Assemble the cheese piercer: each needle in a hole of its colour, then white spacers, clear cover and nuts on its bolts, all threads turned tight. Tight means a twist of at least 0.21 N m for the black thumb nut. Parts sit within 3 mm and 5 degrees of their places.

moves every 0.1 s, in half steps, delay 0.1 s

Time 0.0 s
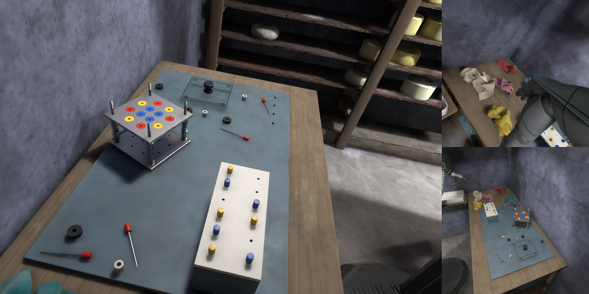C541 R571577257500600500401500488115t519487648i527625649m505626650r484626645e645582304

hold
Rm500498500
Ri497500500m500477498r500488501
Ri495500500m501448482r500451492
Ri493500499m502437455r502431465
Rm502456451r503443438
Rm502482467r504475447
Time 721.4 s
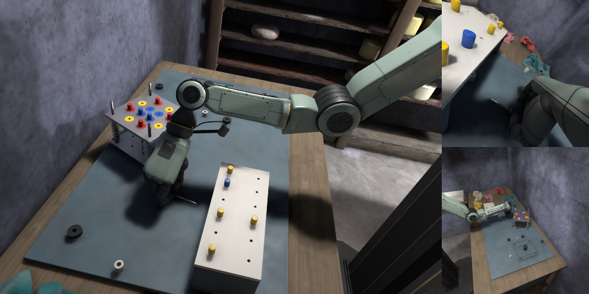C541 R485651371500600500455500411001t522540628i525567631m508553578r487551569e580591396

Rm500499500r500499500
Ri500501499
Rt500499500
Rt500497500i500503500
Rt500494500i499508500m500500503r500499503
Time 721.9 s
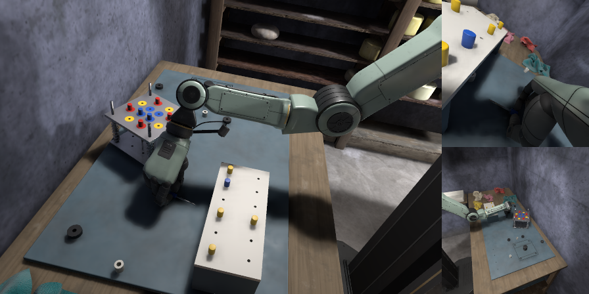C541 R485651371500600500455500411003t522539628i525569630m508552578r487550570e580591396

Rt500496500i499508500m500500507r500499506
Rt500499500m500500507r500499507
Rm500500507r500500506
Rr500500504
Rm500500503
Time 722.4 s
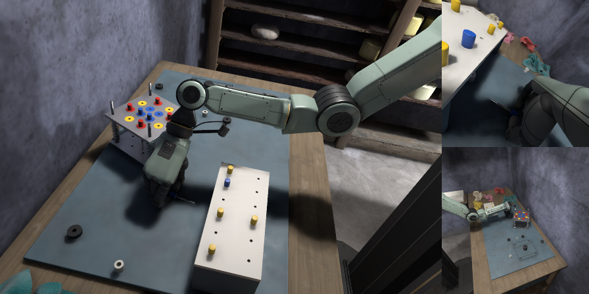C541 R485651371500600500455500411010t522535628i524577630m508552587r487549578e580591396

hold
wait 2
R500496500
R500484500
R500472500
R500460500r500500501
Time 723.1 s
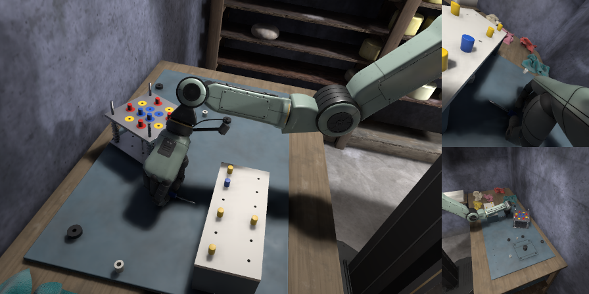C541 R485648371500600500455500411010t522535628i524577630m508552589r487549579e580591396

R500452500
R500454500
R500464500
R500482500
hold
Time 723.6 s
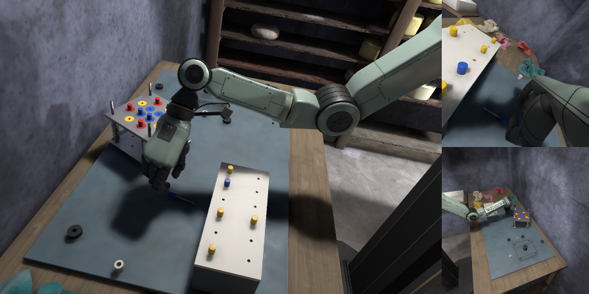C541 R485637371500600500455500411010t522535628i524577630m508552589r487549580e579591396

hold
hold
R501514502500498500500t500499500i499501500
R501530502500494500500
R501540502500492500500
R501542502500492500500
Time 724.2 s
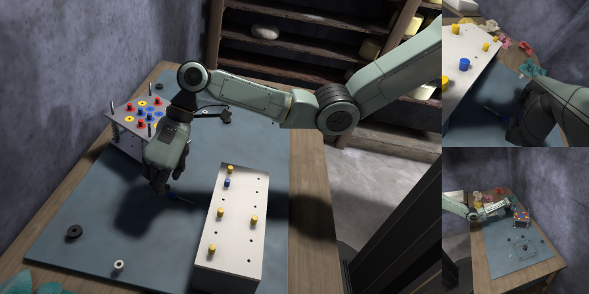C541 R485640372500600500457500410011t522535628i523578630m508552589r487549580e579590396

R501538502
R500530500
R500522500
R502516499
R500508500
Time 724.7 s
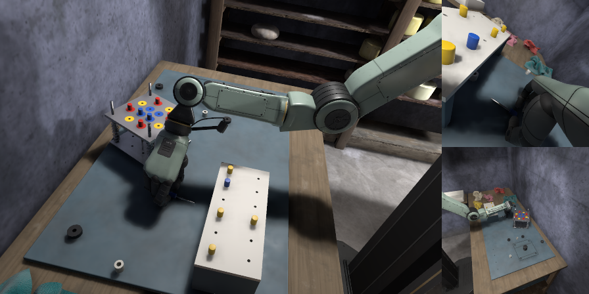C541 R485650372501600500460500408011t522535628i523578630m508552589r487549580e578590396

hold
R500500500
hold
Rt500501500i500498500
Rt500505500i500495500
hold
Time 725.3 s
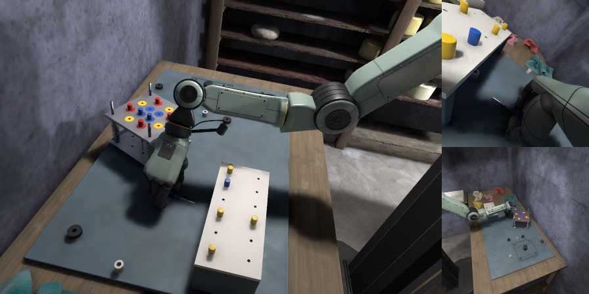C541 R485651372500600500460500408010t522535628i523577631m508552589r487549580e578590396

Ri500495500
Ri500495500
Rt500501500i501495500
Rt500501500i501495500
Rt500503500i501495500
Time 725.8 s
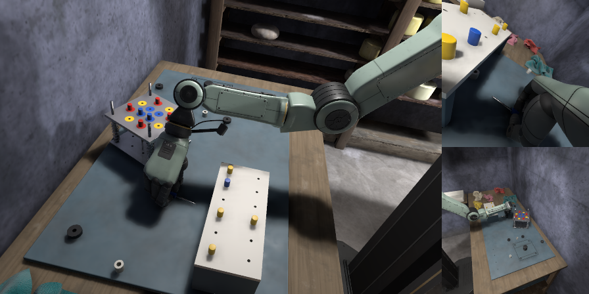C541 R485651372500600500460500408002t522540628i524569631m508552589r487549580e578590396

Rt501500500i500499500
Rt500502499i500498498m500500498r500500498
R500500500t500503498m500500496r500500496
R500490500t500505498i500496498
R500480500i501496499m500500496r500500496
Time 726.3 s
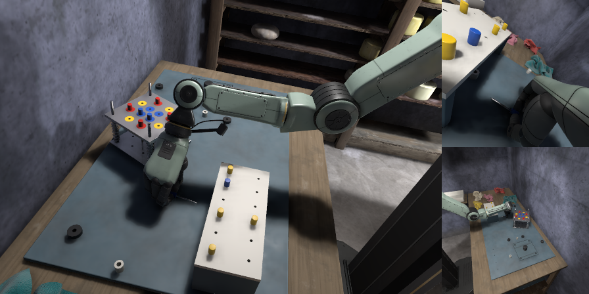C541 R485651372500600500460500408000t522541628i525567630m508552586r487549577e578590396

R500476500t501504499m500500496r500500497
R500474500m500500496r500500497
R500464500500502500500m500500496r500501497
R500462500500504500500
R499490498500508500500m500501497r500501497
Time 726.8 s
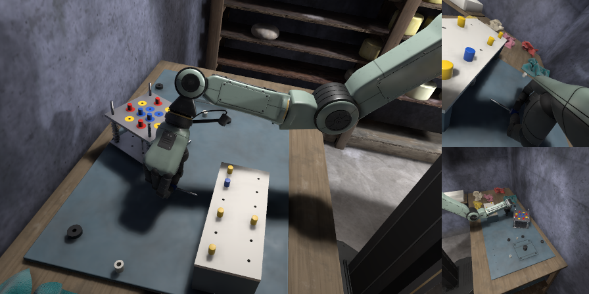C541 R485643372500600500459500409000t522541629i525567631m508552580r487549572e578590396

R499522498500508500500
R500534497
R500532500500502500500
R500526500
R500522500
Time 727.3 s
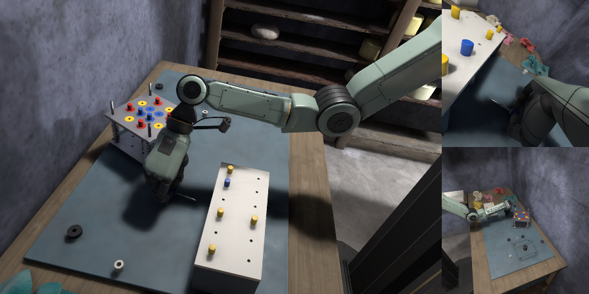C541 R485648371500600500455500411000t522541629i525567631m508553578r487550570e580591396

R500512500
hold
hold
Rt501503499i500497499r500501500
Rt500501500i500499500r500501500
Rt500499500i500501500r500499500
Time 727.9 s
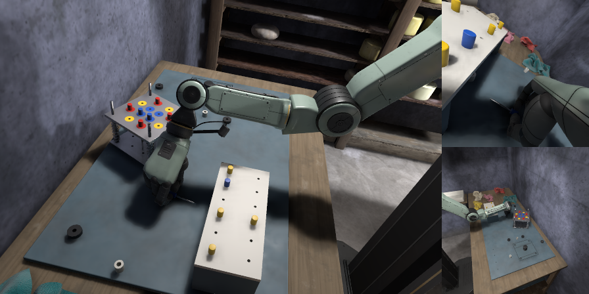C541 R485651371500600500455500411000t522541629i525567631m508553578r487550570e580591396

Rr500499500
Ri500501499
Rt500499500i500501500
Rt500497500i500503500
Rt500493500i499508500m500499503r500499503
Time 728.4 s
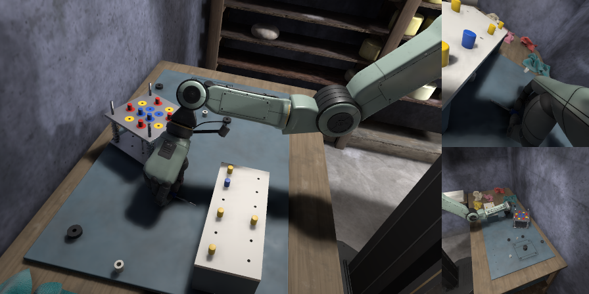C541 R485651371500600500455500411002t522540629i525569631m508553578r487550570e580591396

Rt500495500m500499507r500499506
Rt500498500m500500507r500499507
Rt500501500m499500507r500500506
Rm499500505r500500504
hold
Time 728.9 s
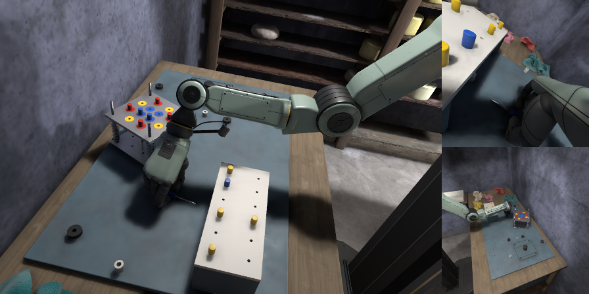C541 R485651371500600500455500411011t522535629i524577631m508552586r487548577e580591396

hold
Rm500500501
hold
R500496500
R500484500
R500472500
R500460500
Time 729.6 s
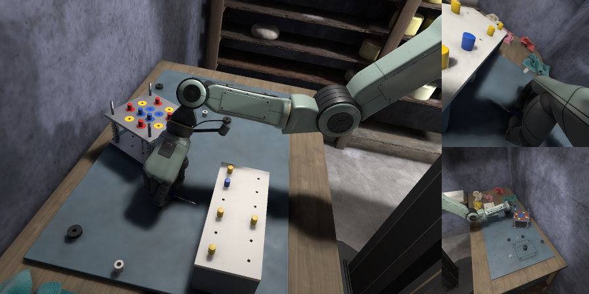C541 R485649371500600500455500411010t522535629i524577631m508552589r487548579e580591396

R500452500
R500456500
R500466500
R500480500
hold
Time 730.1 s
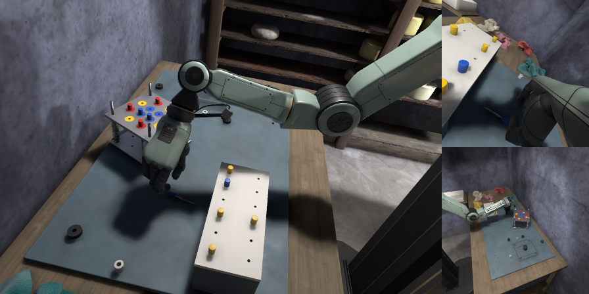C541 R485638371500600500455500411010t522535629i524577631m508552589r487548579e579591396

hold
hold
R500516500500498500500i499501499
R500532503500494500500
R500540503500492500500i500501500
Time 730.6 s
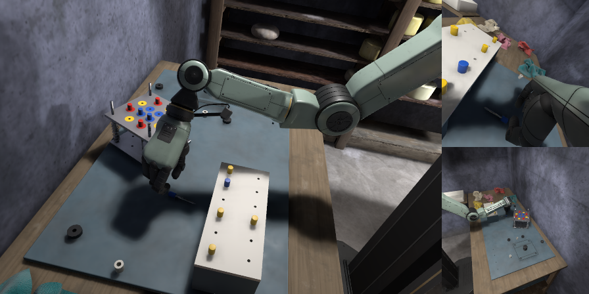C541 R485640371500600500456500410010t522535629i523577630m508552589r487548579e579591396

R497540502500494500500
R498538501
R500532500
R501524502
R500516500
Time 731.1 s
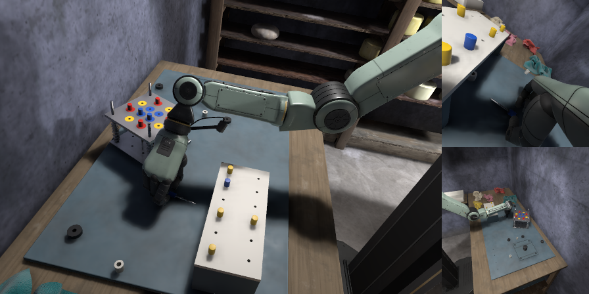C541 R485650372500600500459500409011t522535629i524578631m508552589r487548579e578590396

R500508500
hold
hold
Rt501502500i500498500
Rt500505500i500495500
Ri500495500
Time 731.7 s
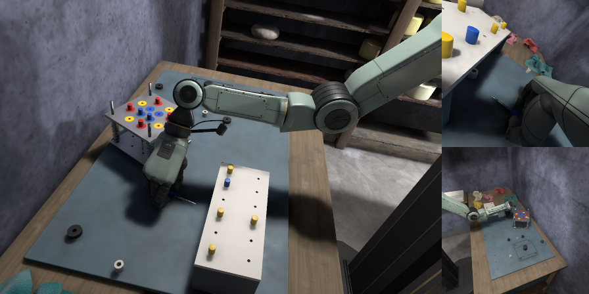C541 R485651372500600500459500409009t522536629i524577631m508552589r487548579e578590396

Rt500503500i501495500
Ri500495500
Ri500495500
Rt500502500i500495500
Rt500504500i501495500
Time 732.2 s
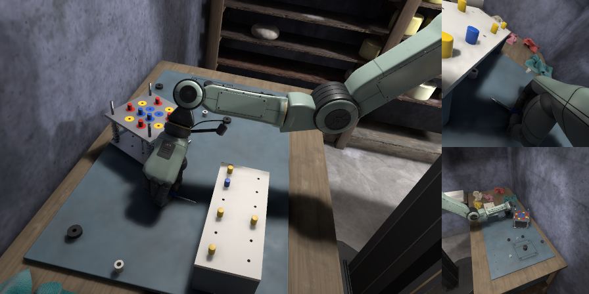C541 R485651372500600500459500409001t522540629i524570631m508552589r487548579e578590396

Rt500500499i500499499
Rt501502498i501497498m500500498r500500499
R500500500m500500496r500500496
R500488500t501504498i501496498
R500478500t500504499m500500496r500500496
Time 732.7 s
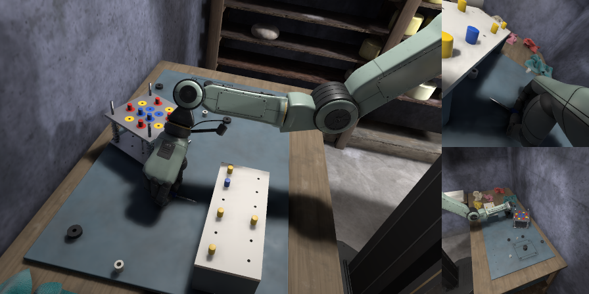C541 R485651372500600500459500409000t523541628i525568631m508552586r487549577e578590396

R500476500m500500496r500500497
R500474500m500500496r500500497
R500466500m500500496r500501497
R502462499500504500500
R502488496500506500500m500501497r500501498
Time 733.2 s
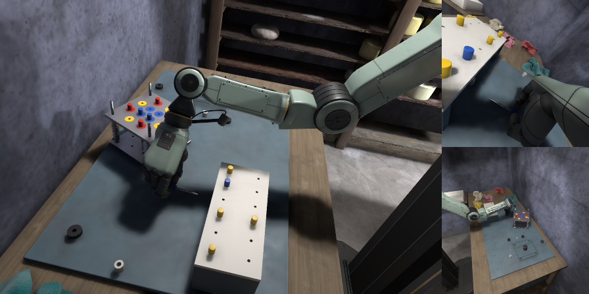C541 R485643372500600500459500409000t522541628i525568631m508552580r487549571e578590396

R502520496499506498500
R502534499499506498500r500501498
R500534500
R500528500
R500522500
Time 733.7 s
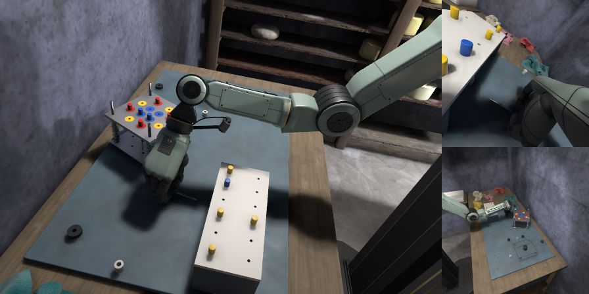C541 R485648371501600500455500411000t522541628i525568631m508553578r487551569e580591396

R500512500
hold
hold
Rt501502499i500497499
Rt500501500i500499500
Rt500499500i500501500
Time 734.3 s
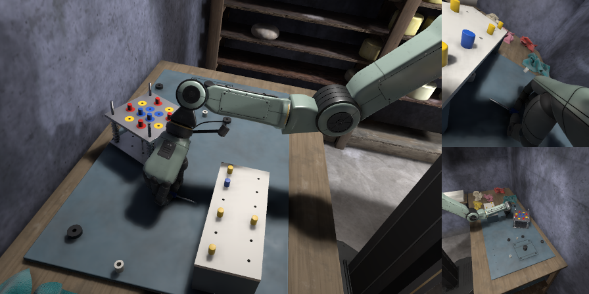C541 R485651371500600500455500411000t522541628i525568631m508553578r487551569e579591396

hold
Rt500499500
Rt500499500i500501500
Rt500497500i500503500
Rt500494500i499508500m500499503r500499503
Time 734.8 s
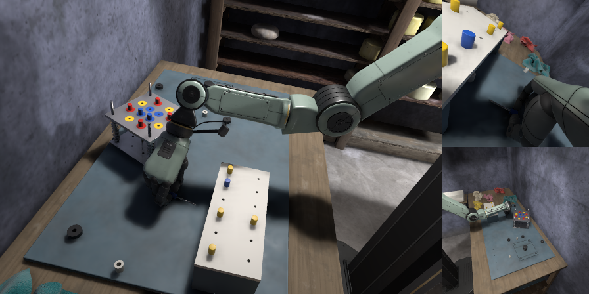C541 R485651371500600500455500411002t522540629i525569631m508553578r487551569e580591396

Rt500496500m500499507r500499506
Rm500500507r500499507
Rm500500507r500499506
Rr500499505
Rm500500503
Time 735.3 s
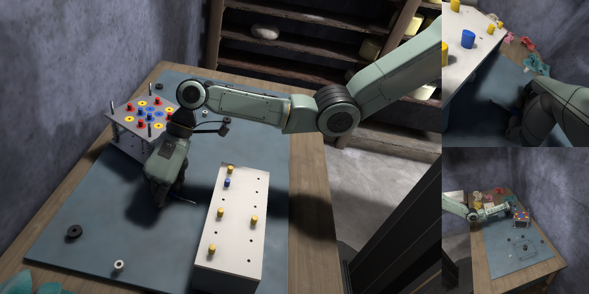C541 R485651371500600500455500411010t522535629i524577631m508552586r487549576e580591396

hold
Rm500500501
hold
R500498500
R500486500
R500470500
R502458499
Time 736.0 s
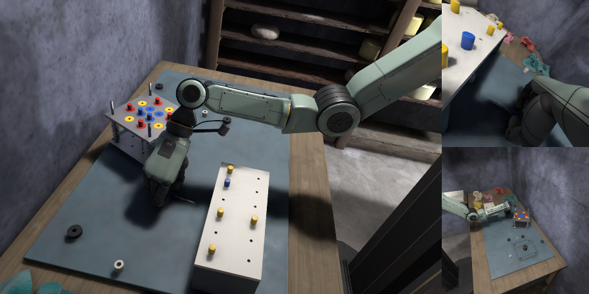C541 R485649371500600500455500411010t522535629i524577631m508552589r487548579e580591396

R502452499
R500456500
R498466501
R498482501
R500494500
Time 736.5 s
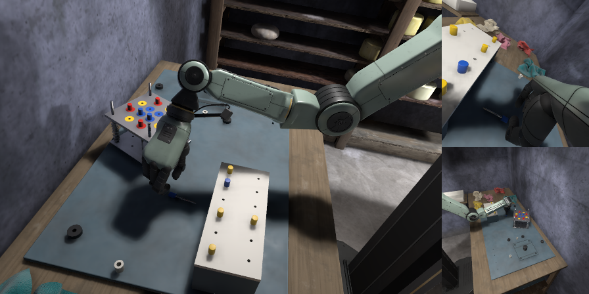C541 R485638371500600500455500411010t522535629i524577631m508552589r487548579e579591396

hold
hold
R501516502500496500500i499501500
R501532502500492500500
R501540502500490500500
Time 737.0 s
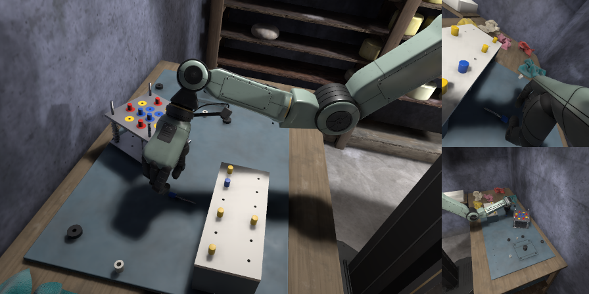C541 R485640372500600500457500410011t522535629i523578631m508552589r487548579e579591396

R500540500501490502500
R500536500
R500532500
R500524500
R500516500
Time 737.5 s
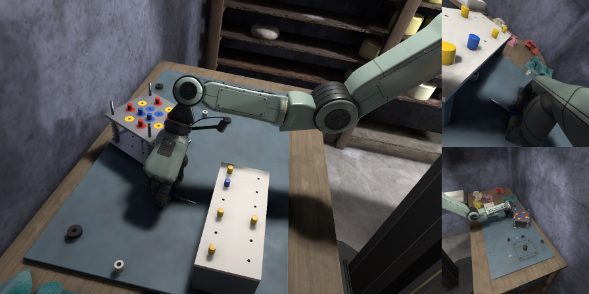C541 R485650372500600500462500408011t522535629i523578631m508552589r487548579e578590396

R500508500
hold
hold
Rt500502500i500498500
Rt500505500i501495500
Ri501495500
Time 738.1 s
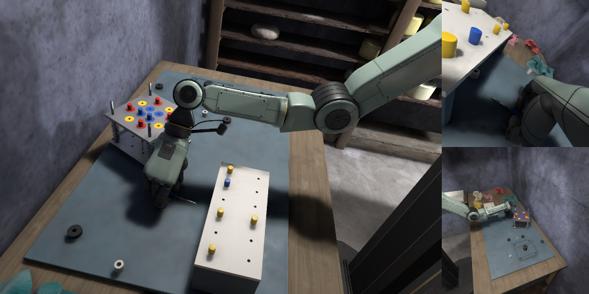C541 R485651372500600500461500408009t522536629i523577631m508552589r487548579e578590396

Ri501495500
Ri500495500
Ri500495500
Rt500501500i500495500
Rt500504500i501494500
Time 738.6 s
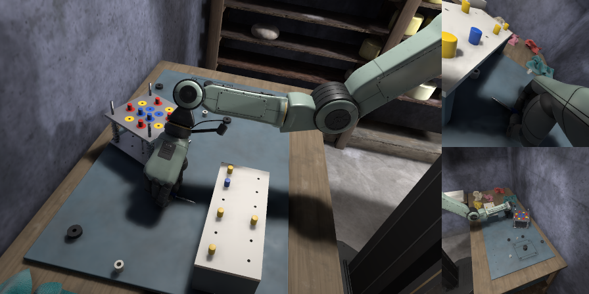C541 R485651372500600500461500408001t522540629i524570631m508552589r487548579e578590396

Rt500500499i500499499
Rt501502498i501498497m500500498r500500498
R501500502t501503498i501497497m500500496r500500496
R500490500t501504499
R500482500m500500496r500500496
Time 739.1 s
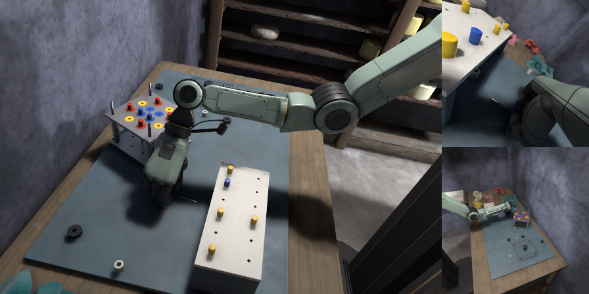C541 R485651372500600500461500408000t522541628i525568630m508552586r487548576e578590396

R500478500m500500496r500500497
R500478500t500503499m500500496r500500497
R500472500m500500496r500501497
R500468500499502498500
R499474498499506498500m500501497r500501498
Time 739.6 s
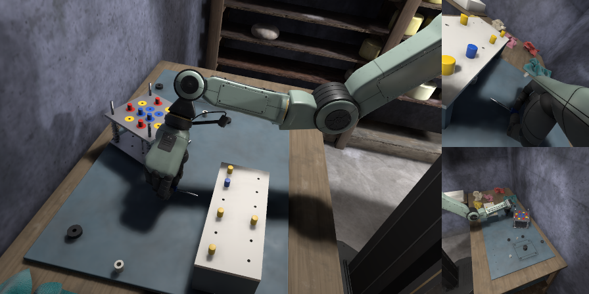C541 R485644372500600500461500408000t522541628i525568630m508552580r487549571e578590396

R499486498500510500500
R499512498500508500500r500501499
R500534500500506500500
R500534500
R500526500
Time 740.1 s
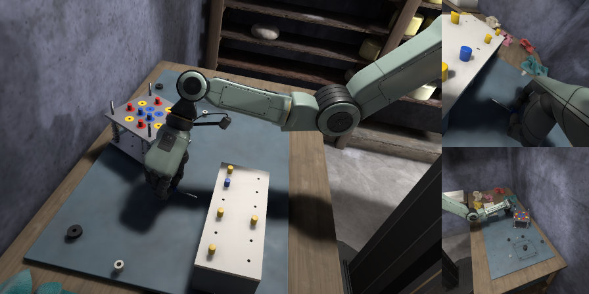C541 R485646372500600500455500411000t522541628i525568630m508553578r487550570e579591396

R500520500
R502518499
R500510500
R500504500
hold
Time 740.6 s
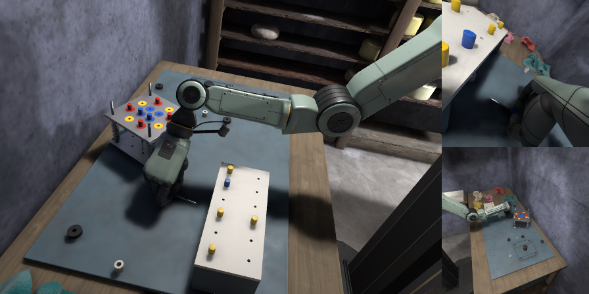C541 R485651371500600500455500411000t522541628i525568630m508553578r487550570e580591396

hold
Ri500498500
Rt500501500i500499500
Rt500499500i500500499
Ri500501499
Rt500499500
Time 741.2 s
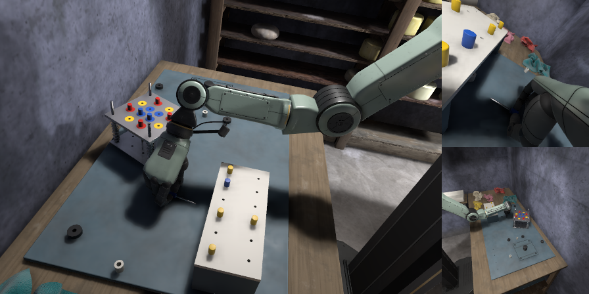C541 R485651371500600500455500411001t522541629i525569631m508553578r487550570e580591396

Rt500499500i500502500
Rt500497500i500503500
Rt500495500i499507500m500499503r500499503
Rt500496500m500499507r500499506
Rt500498500m500500507r500499507
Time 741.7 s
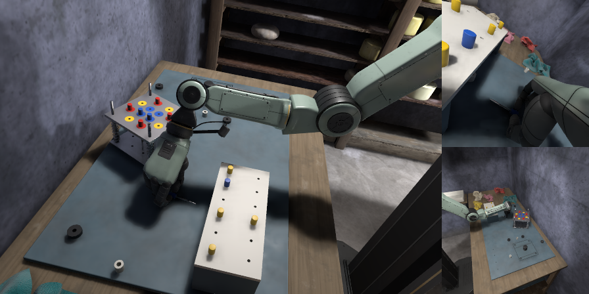C541 R485651371500600500455500411006t522537628i524573630m508553579r487550570e580591396

Rm500500507r500499506
Rm500500505
Rr500500502
Rr500500501
Rm500500501
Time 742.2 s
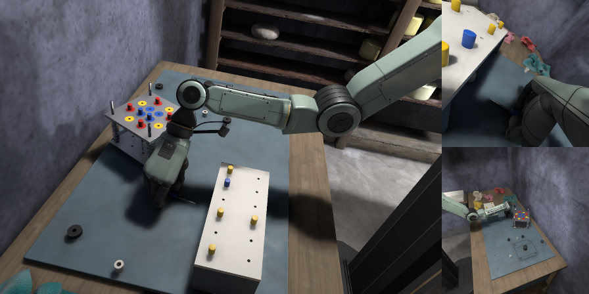C541 R485651371500600500455500411010t522535628i524577630m508552589r487549579e580591396

hold
R500496500
R500484500
R500472500
R500460500
R500452500
R500456500
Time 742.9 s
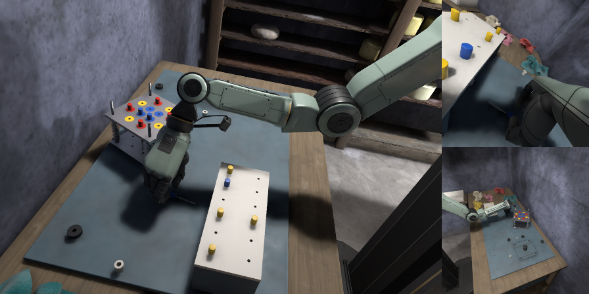C541 R485645371500600500455500411010t522535628i524577630m508552589r487549579e580591396

R500464500
R500480500
hold
hold
hold
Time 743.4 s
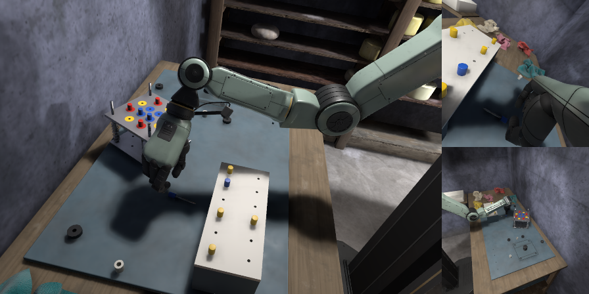C541 R485637371500600500455500411010t522535628i524577630m508552589r487549579e579591396

R501516502500498500500t500499500i499501500
R501530502500494500500
R501540502500490500500
R498542501500490500500
R500538500
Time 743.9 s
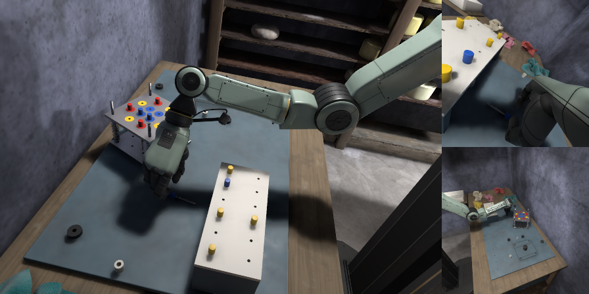C541 R485644372500600500460500408011t522535628i523578630m508552590r487549579e578590396

R500530500
R500524500
R500516500
R500508500
hold
